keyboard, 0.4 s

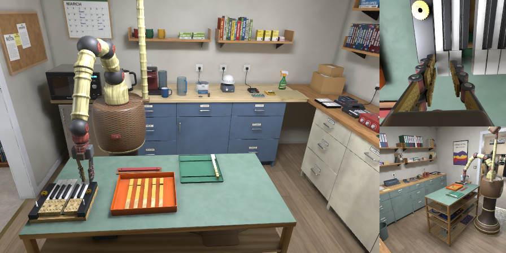R -506 781 1028, 0 100 -4, -100 0 -9, 26. Base. Camera 853, 1 42 91, 100 -2 0

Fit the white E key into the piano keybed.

> d34 r28 w15 z4
